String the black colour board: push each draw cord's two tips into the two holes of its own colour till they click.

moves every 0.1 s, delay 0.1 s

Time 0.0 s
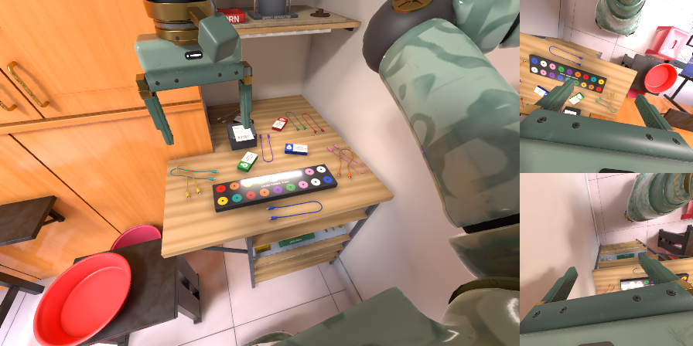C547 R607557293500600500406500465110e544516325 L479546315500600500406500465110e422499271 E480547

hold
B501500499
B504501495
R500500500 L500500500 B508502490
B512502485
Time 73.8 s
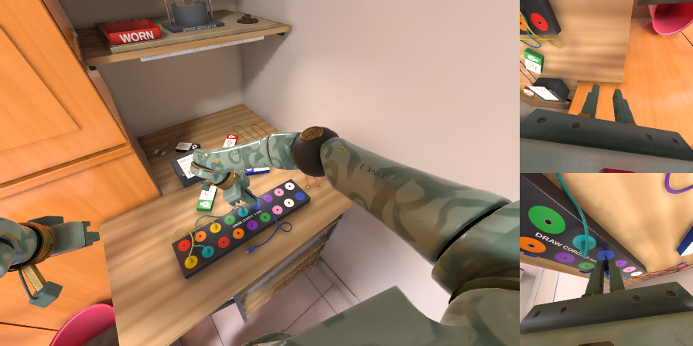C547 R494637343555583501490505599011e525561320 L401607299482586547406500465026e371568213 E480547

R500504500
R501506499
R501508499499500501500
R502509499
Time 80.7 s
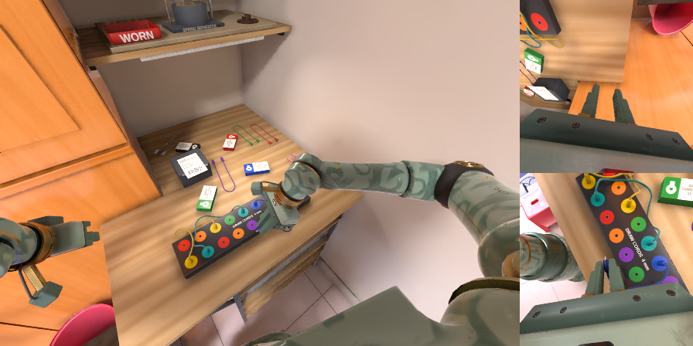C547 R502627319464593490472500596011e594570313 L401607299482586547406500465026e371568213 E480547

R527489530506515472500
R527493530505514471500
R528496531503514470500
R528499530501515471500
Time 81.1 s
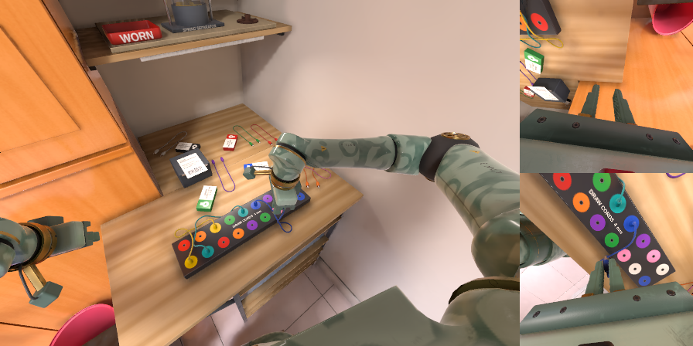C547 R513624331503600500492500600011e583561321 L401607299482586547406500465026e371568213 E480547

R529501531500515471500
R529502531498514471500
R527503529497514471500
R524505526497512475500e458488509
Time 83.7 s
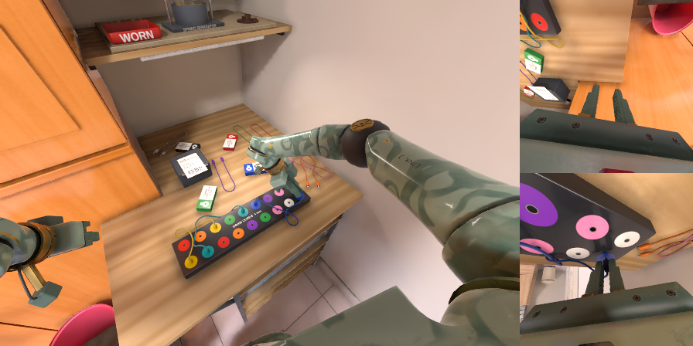C547 R533639353561577481525504597011e550561326 L401607299482586547406500465026e371568213 E480547

R502509499
R502508499
R502507498
hold
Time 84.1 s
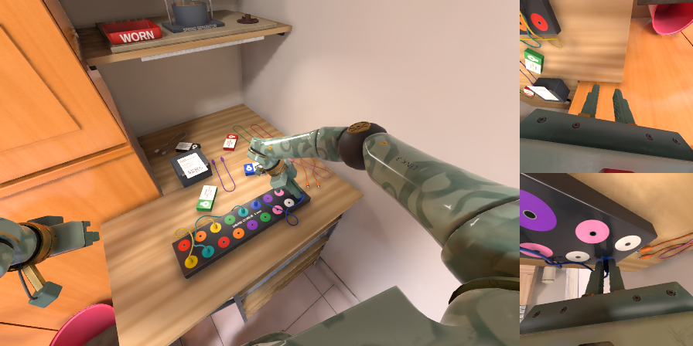C547 R533640353561577481525504597011e549562326 L401607299482586547406500465026e371568213 E480547

R501505499
R500502499500500501500
R500500500500500500500
R500499500
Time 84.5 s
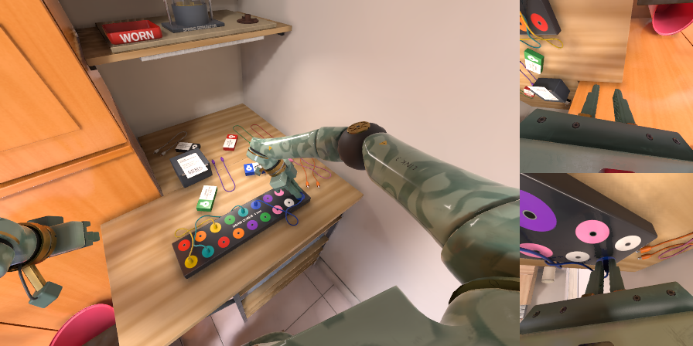C547 R533640353561577481525504597011e549561326 L401607298482586547406500465026e371568213 E480547

R500498500
hold
hold
hold
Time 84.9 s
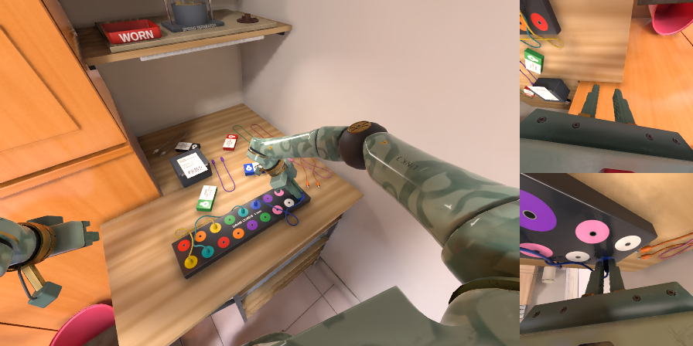C547 R533640353561577481525504597011e550561326 L401607298482586547406500465026e371568213 E480547

hold
R500498500500500500511
hold
hold
hold
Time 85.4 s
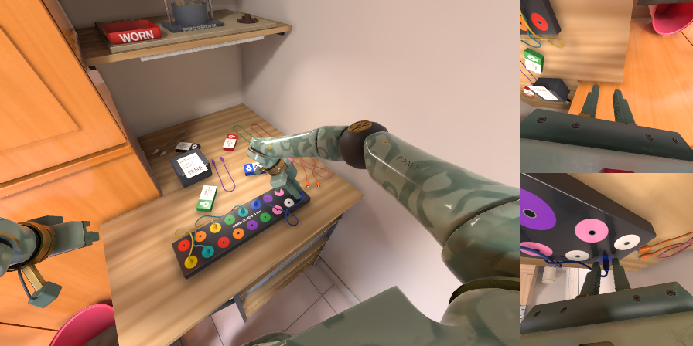C547 R533639353561577481525504597022e550561326 L401607299482586547406500465026e371568213 E480547

R496494501500500499504 L500492500
R488482503 L500478500
R485466504 L500462500
R489453503 L500450500
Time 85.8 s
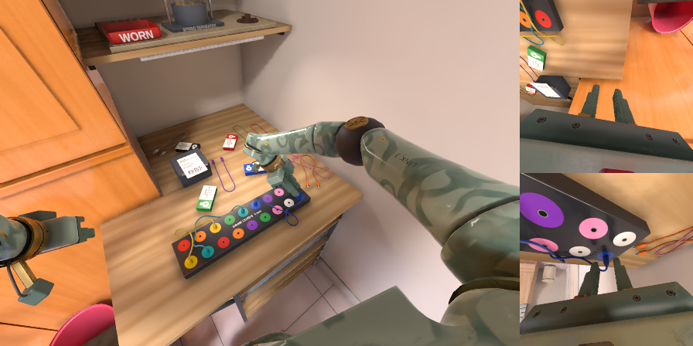C547 R529632354562576481525504597026e547556327 L401598298482586547406500465026e370565214 E480547

R494442501 L500442500
R499437500 L500439500
R500435499e511456502 L500441500
R501433499e510455499 L500446501
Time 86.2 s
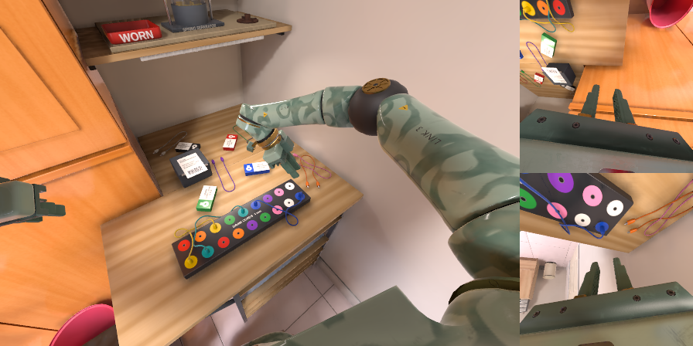C547 R527607355562577481525504597026e551538329 L401574298483586547406500465026e367553221 E480547

R501434499 L500455501
R501435499 L500463500
R500439499500501500500 L500474500
R500447499 L500488499
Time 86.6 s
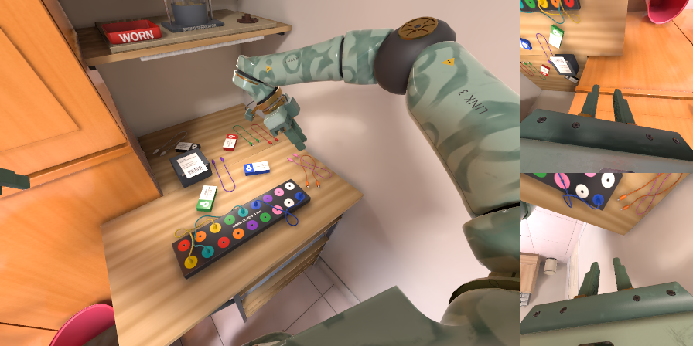C547 R527580355561577481525504597026e553519326 L401558298483586547406500465026e367544225 E480547

R500454499 L500497500
R500462499 L500500500
R500473499
R501488499
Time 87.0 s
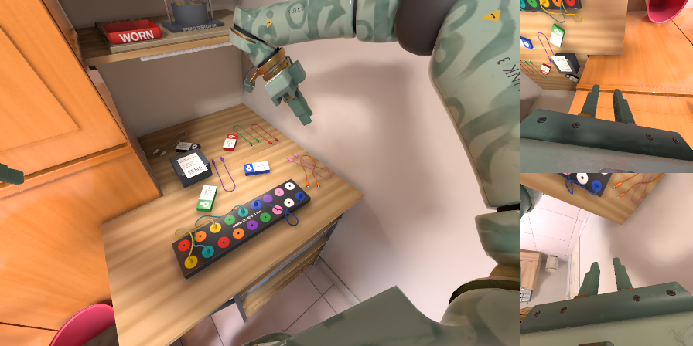C547 R527564355561577481525504597026e551507322 L401557299483586547406500465026e367543226 E480547

R501497500
hold
hold
R500501500 L500501499
R500505500e498503501 L500505500e499499498
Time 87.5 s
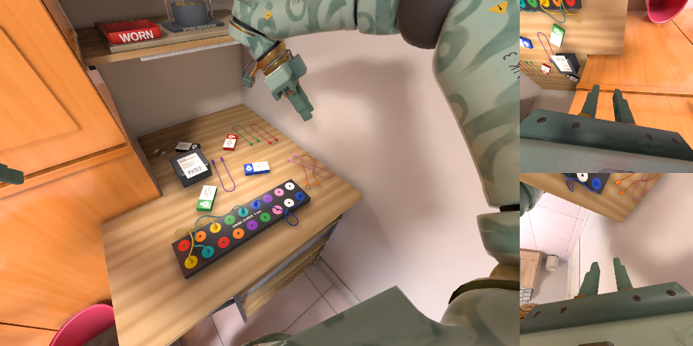C547 R527563355561577481525504597026e550507322 L401557299483586547406500465026e367543225 E480547

R500511500e497506500 L500511500e497500497
R500517500e497510501 L500516501e497506498
R500522501e498514502 L500521501499500499500e497512499
R500525500499500500500e499517504 L500525500e496516499
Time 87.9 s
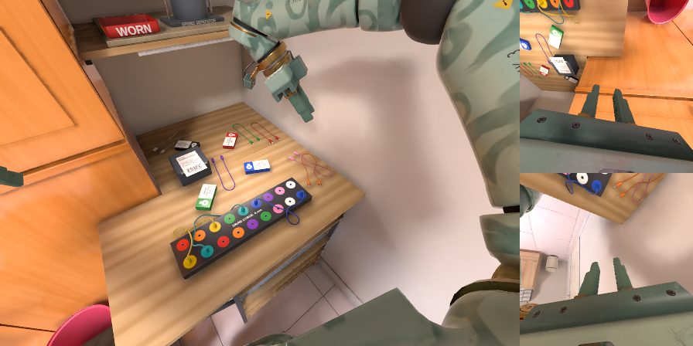C547 R528563353562576481525504597026e550506321 L402557297483587547406500465026e367540222 E480547

R500530499e499521506 L500530499e496520499
R500528500e501520505 L500528500e496521500
R500523500e501518505 L500523500e497520502
R500521500e502517505 L501521499e497519502
